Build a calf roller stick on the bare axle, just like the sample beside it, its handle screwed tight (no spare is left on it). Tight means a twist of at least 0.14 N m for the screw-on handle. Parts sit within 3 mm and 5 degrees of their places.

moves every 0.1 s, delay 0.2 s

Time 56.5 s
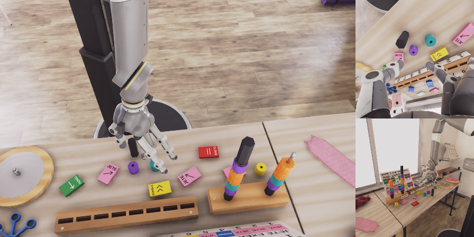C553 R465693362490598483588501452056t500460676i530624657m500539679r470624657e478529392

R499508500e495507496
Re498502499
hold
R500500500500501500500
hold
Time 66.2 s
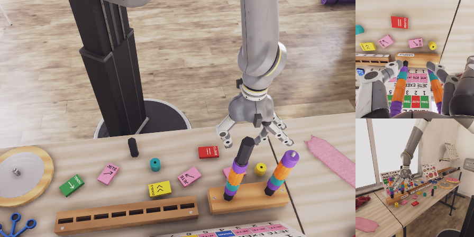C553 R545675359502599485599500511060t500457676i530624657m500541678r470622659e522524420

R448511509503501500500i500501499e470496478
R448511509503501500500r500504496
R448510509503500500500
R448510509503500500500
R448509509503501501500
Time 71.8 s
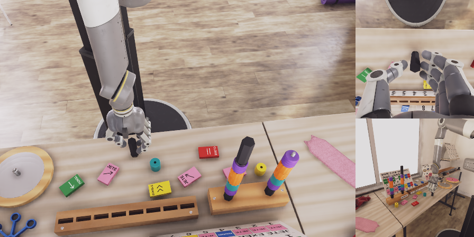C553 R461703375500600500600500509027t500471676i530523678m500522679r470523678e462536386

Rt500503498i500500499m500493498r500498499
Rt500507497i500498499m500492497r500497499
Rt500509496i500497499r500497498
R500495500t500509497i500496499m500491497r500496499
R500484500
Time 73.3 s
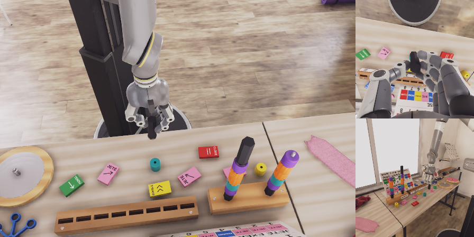C553 R483673376500600499597500525020t500478675i530514676m500521679r470514677e479510407

R545473497500490500500
R544473494501490500500
R543473491501489500500e515494517
R542473488500490500500
R543473485500490500500
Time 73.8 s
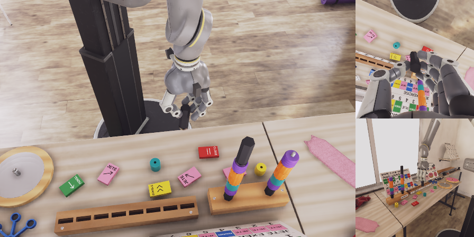C553 R508658375500600500589500545020t500478675i530514676m500521679r470514677e490503420

R542473483500489500500
R540474480500489500500
R539474478500490499500
R539474477500490499500
R538474476500489500500
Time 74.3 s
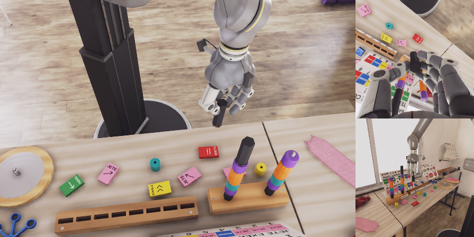C553 R531643366499600500578500562020t500478675i530514676m500521679r470514677e496502424

R537475474500489500500
R537476473500490500500
R536475471500490500500t500506499m500488496
R535475471500490499500
R532477472499490499500
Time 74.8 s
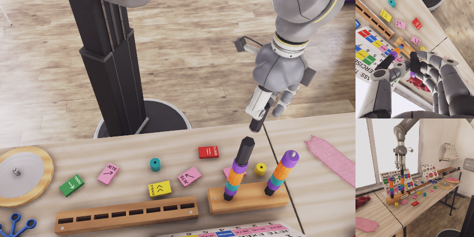C553 R552628351499600501564500577020t500478675i530514676m500521679r470514677e502509419

R527481476499492500500
R522485481500494500500
R515490486500495499500t500508498i500499500m500487496r500499500
R509493491499497499500
hold
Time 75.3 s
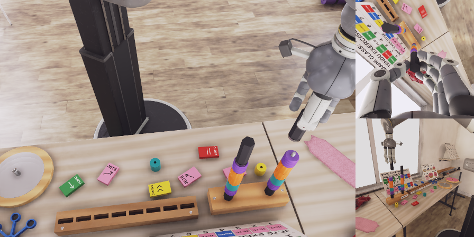C553 R569616337499600501550500587020t500477676i530514676m500521679r470514677e510522411

hold
R500500500
hold
hold
hold
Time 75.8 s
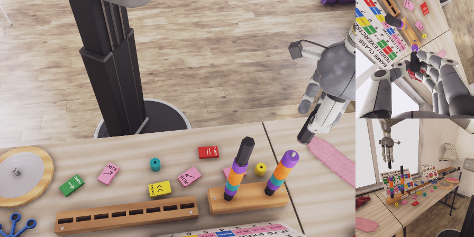C553 R571615335500600500548500588020t500478676i530513676m500521679r470513677e511524410

hold
R500509501
R500520501
R500525502
R500524501
R500519501
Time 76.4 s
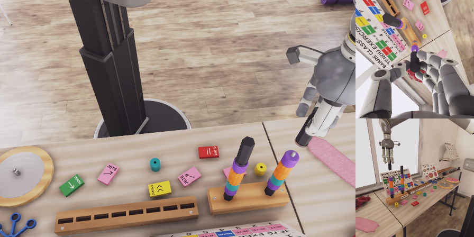C553 R571619335500600500548500588020t500478676i530513676m500521679r470513677e511525409

R500514501
R500509500
R500505500
R500503500
R500504501
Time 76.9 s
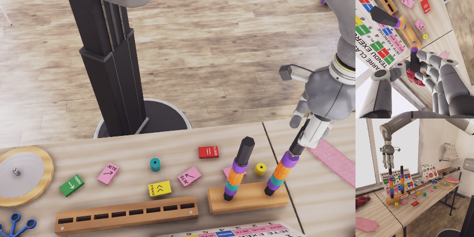C553 R571629335500600500548500588020t500478676i530513676m500521679r470513677e512528408

R500504501
R500503500
R500504499
R499505499
R499504499
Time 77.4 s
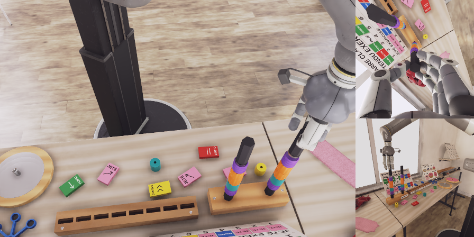C553 R571631335500600500548500588020t500478676i530513676m500521679r470513677e512529408

R499503499
hold
hold
hold
R499503500500514500500
R499503500500529500500
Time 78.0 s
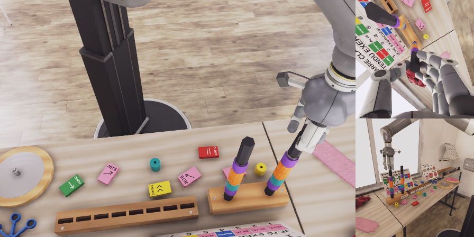C553 R571632335500600500548500588020t500478676i530513676m500521679r470513677e512529407

R499503500500539501500
R500503500501546501500t500507498m500486495
R499503500500549500500
R499503500500549500500e512501510
R499502501500549500500m500488496
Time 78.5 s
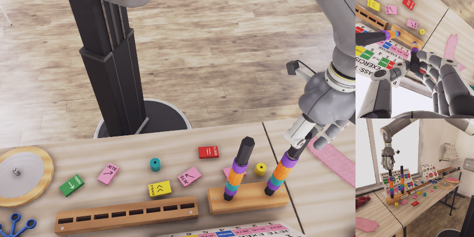C553 R571632335500600500588500548020t500478676i530513676m500521679r470513677e515530409

R500503501500549500500
R499503500500550500500m500486495
R499503500500550500500
R500503501500550500500
R500502501501550501500
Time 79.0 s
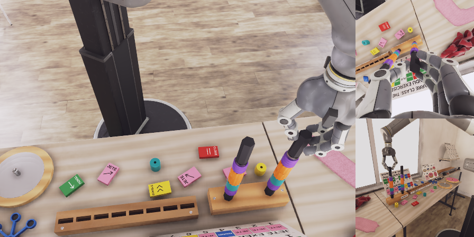C553 R571632335501600500590499457020t500478676i530513676m500521679r470513677e521530414

R500502500501549500500
R500503500500549500500
R499503501500549500500
R500502501500550500500
R500503500500550501500
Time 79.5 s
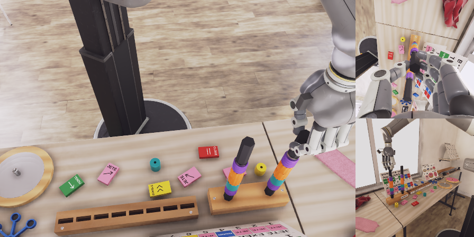C553 R571633335501600500517500401020t500477676i530513676m500520679r470513677e526533418

R501503500500549501500
R501502500500549500500e513511509
R500502500500550500500
R500503500500550500500
R500503500500549500500
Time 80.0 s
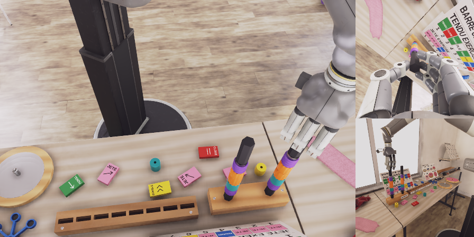C553 R571633335500600500430500429020t500477676i530513676m500520679r470513677e533537422

R500502500500549500500
R500502499500550500500
R500503500500550500500
R500503500500549500500
R500502499500549501500
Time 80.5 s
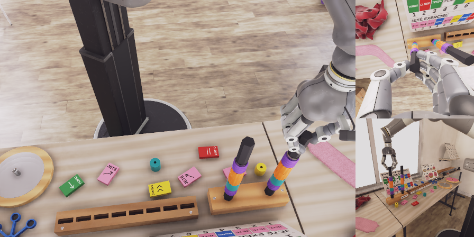C553 R571633335500600500401500517020t500477676i530513676m500520679r470513677e538542426

R500502499500546500500e510518504
R500502500500529500500
hold
hold
hold
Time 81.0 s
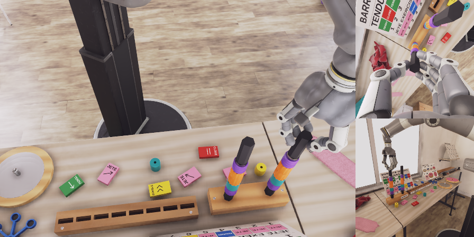C553 R571633335500600500444500583020t500477676i530513676m500520679r470513677e542549428

R500500500
hold
hold
hold
R500500500
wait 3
R500501500t500505498m500491497
R500503499500499500500t500502499m500497499
Rt500499500i500501500m500501500r500501500
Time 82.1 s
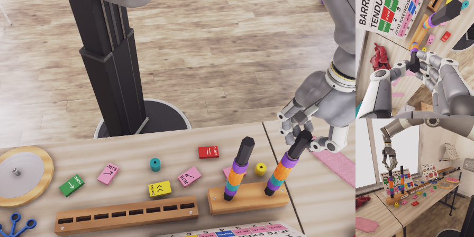C553 R571633335500600500445500583020t500477676i530513676m500520679r470513677e542549428

R499502500501496500500t500498500i500503500m500502500r500503500
R500502500500486500500t500496500i500504500m500503500r500504500
R500501500500475500500t500495500i500506500m500504500r500506500
R500499501500463500500t500492500i500512501m500507500r500512501
R500499500500454500500t500495499i500511501m500505499r500511501
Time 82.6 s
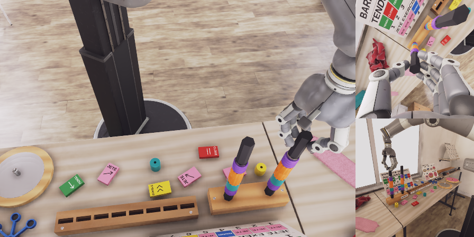C553 R571634335500600500432500574026t500474676i530516676m500524679r470516677e542549428

R501500501500452500500i500508501r500509501
R500500501500451500500t500499500i500504501
R500499501500451500500
R500500501500451500500
R499500500500451500500
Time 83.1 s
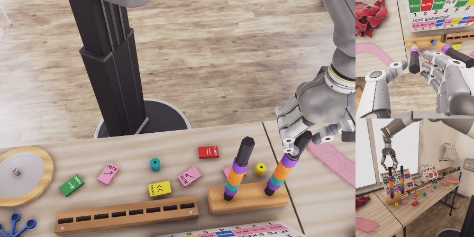C553 R571633335500600500400500493037t500468676i530528678m500529678r470528678e537542425

R499499500500451500500e492492495
R499499501500451500500t500501500
R500500501501452500500
R499500500500451500500
R499500500500451500500
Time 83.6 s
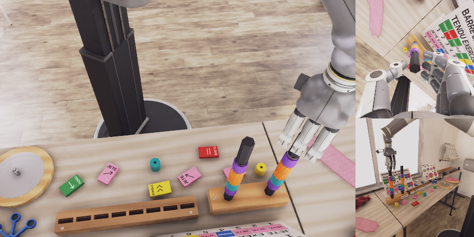C553 R571633335500600500449500414037t500469676i530528678m500529678r470529678e532537422

R500499500500451500500
R500500500500451500500
R499500500500451500500
R499500500500451500500
R499499499500451500500
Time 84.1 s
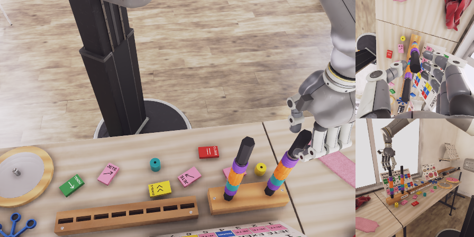C553 R571633335500600500541499409037t500469676i530528678m500529678r470529678e526532418

R500499499500451500500
R500500500500452500500
R499501500500451501500
R499500499500451501500
R501500499501451500500
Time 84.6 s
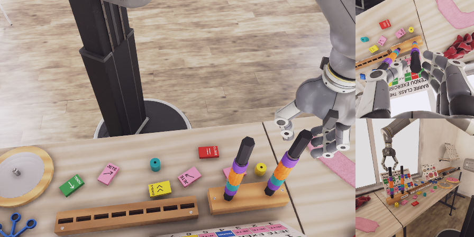C553 R570633335500600500598500481037t500469676i530528678m500529678r470529678e520530413

R501500500501451500500e494501493
R500500500500452500500
R500500500500451500500
R500500499500454500500
R500500499500473500500
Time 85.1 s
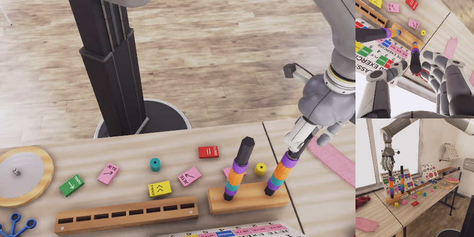C553 R571633335500600500571500570037t500469676i530528678m500529678r470529678e515530409

R500500500500492500500
R500500501500499500500
hold
R500500500t500505500i500496500m500496500r500497500
R500500500500501500500t500512500i500488500m500488500r500489500
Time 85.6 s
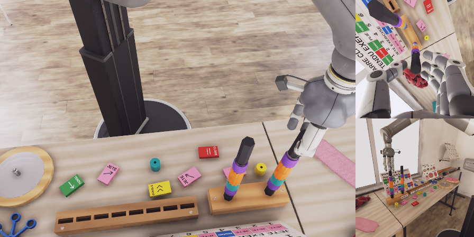C553 R571633335500600500543500590037t500469676i530528678m500529678r470529678e513530407

R500500500500502500500t500512500i500488500r500489500
Rt500504500i500498500m500493500r500493500
R500500500500502500500t500503499i500500499m500499499r500501500
R500500500500505500500t500506497i500500499m500497498r500501499
R500500500500509500500t500509496i500497499m500495498r500499499
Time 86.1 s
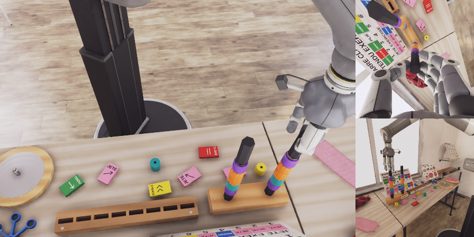C553 R570633335500600500545500589022t500477677i530519678m500522679r470518678e513530407

R500500500500518500500i500497499m500494498
R500500501500528500500t500508497i500496499m500492498r500497499
R500499501500538500500
R499499500500546500500
R499499500499548500500m500491498
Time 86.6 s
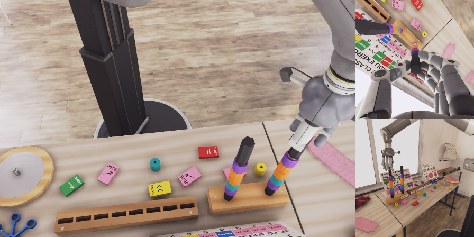C553 R571634335500600501574500567020t500479675i530516677m500523678r470518677e514530408

R499499501499549500500t500507498
R500500502500549500500
R500500501500549500500
R500500500500549500500
R500500501500549500500e513504509
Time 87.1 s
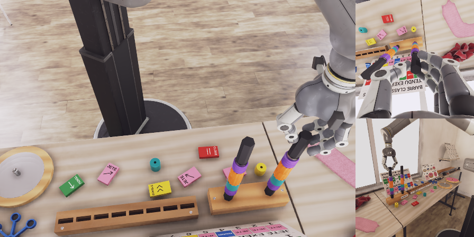C553 R570633335501600500598499479020t500480675i530515677m500523679r470517676e519530412

R500500501500549500500
R500500500500549500500i500499500m500490497r500499500
R500500500500549500500
R500500500500549500500
R500500500500549500500
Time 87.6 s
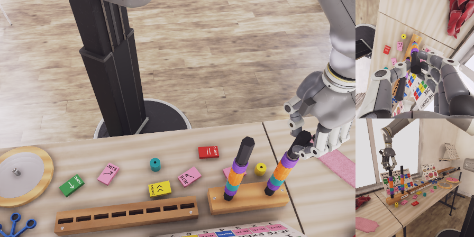C553 R571633335501600500539499408020t500480675i530515677m500523679r470516676e525531417

R501500500500549500500
R501500500500549500500
R500500500501549500500
R500500500500549500500e513512507
R500500500500549500500
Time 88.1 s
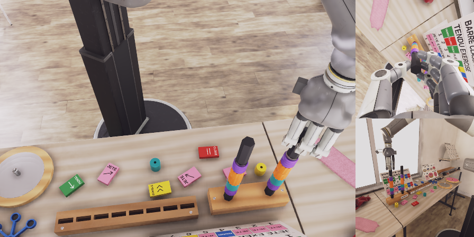C553 R571634335500600500447500415020t500480675i530514677m500523679r470516676e531535421

R501500500500549500500
R500500499500549500500
R499500499500549500500
R500500500500549500500
R500500500500549500500
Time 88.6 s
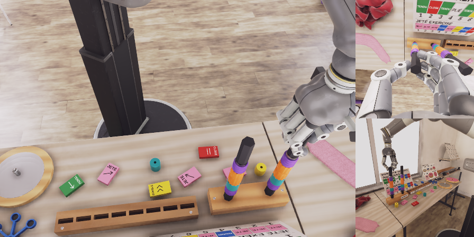C553 R571634335500600500400500495020t500480675i530514677m500523679r470516676e537541425

R500500500500549500500
R499500499500549500500
R499500499500545500500e508515505
R500500500500528500500
hold
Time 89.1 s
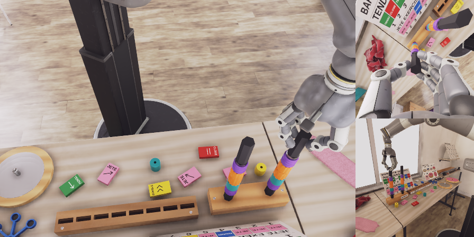C553 R571634335500600500438500579020t500480675i530514677m500523679r470516676e541548427

Rm500489497
hold
Rt500505498m500492497
Rt500502499m500497499
R500500500500499500500t500499500i500501500m500501500r500501500
R500500500500498500500t500498500i500503500m500502500r500502500
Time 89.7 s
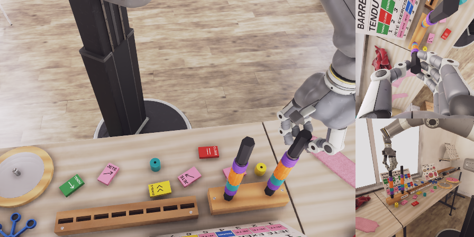C553 R571634335500600500451500587020t500479675i530514677m500523679r470516676e542551428

R500500500500496500500t500497500i500504500m500503500r500504500
R500500500500487500500t500496500i500505500m500504500r500505500
R500500500500475500500t500492500i500511501m500506500r500509501
R500499501500463500500t500493500i500510501m500503499r500508501
R500499501500454500500i500508501m500501499r500507501
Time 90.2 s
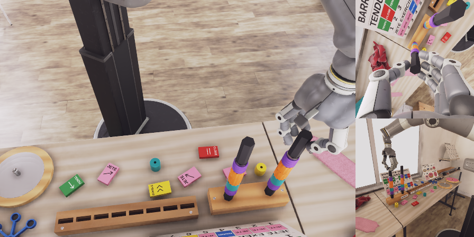C553 R571634335500600500438500578029t500475676i530519677m500528679r470520676e542550428

R500500501500451500500m500499500r500504501
R500500500500451500500
R500499500500451500500t500499500
R500499501500451500500
R499499501500451500500
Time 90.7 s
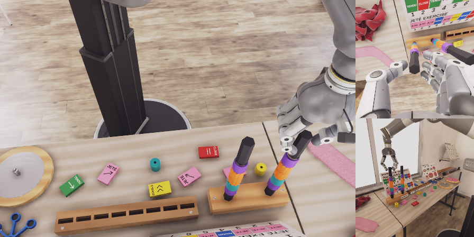C553 R571634335500600500400500500036t500470676i530528678m500529678r470528678e538543425

R499500501500450500500
R499500500500451500500e492492495
R500500501501451500500
R500500501501451500500
R499500500500451500500
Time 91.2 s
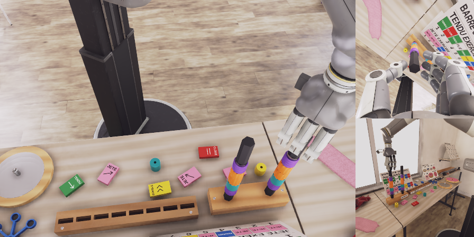C553 R571634335500600500443500418037t500469676i530528678m500529678r470528678e533537422

R498499500500451500500
R499499500500451500500
R500500500500451500500
R500500499500450500500
R499500500501451500500
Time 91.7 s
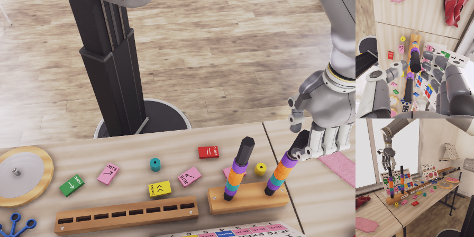C553 R570634335500600499535500406037t500469676i530528678m500529678r470528678e526533418

R499499500501451500500
R500499499500451500500
R500500499500451500500
R500500500500450500500e493499493
R500500499500451500500
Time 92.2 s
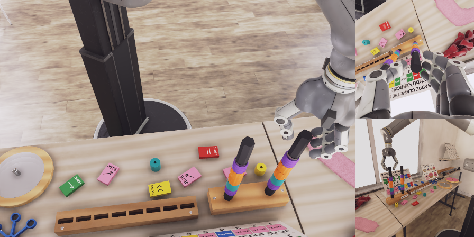C553 R570633335500600500597500476037t500469676i530528678m500529678r470528678e520530413

R500500499500451500500
R500500500500451500500
R500500500500451500500
R500500500500454500500
R500500500500472500500
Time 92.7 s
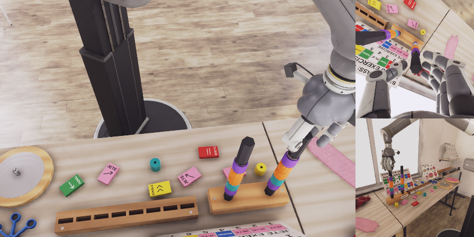C553 R570634335500600500575500566037t500469676i530528678m500529678r470528678e515530409

hold
hold
hold
R500500500t500508500i500492500m500491499r500492500
R500500500500501500500t500512500i500489500m500487499r500489500
R500500500500502500500t500512500i500489500m500488500r500488500
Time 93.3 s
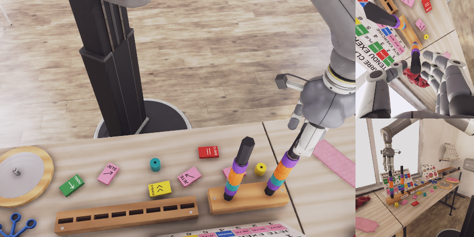C553 R570634335500600500548500588037t500469676i530528678m500529678r470528678e512530407

R500500500500502500500t500499500i500502500m500501500r500502500
R500500500500505500500t500500498i500503499m500500498r500503499
R500501500500509500500t500504497i500502499m500498498r500502499
R500500500500518500500t500507497i500499499
R500499501500528500500t500507498i500497499m500495499r500496499
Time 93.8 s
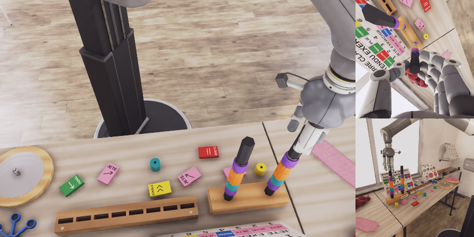C553 R570634335500600500552500585024t500476676i530521678m500523678r470521678e513530407

R500499501500538500500
R499499501500545500500i500497500m500493499
R499500501500548500500m500493498
R500500500500549500500t500506498m500492498r500499500
R500500500500550500500i500499500r500499500
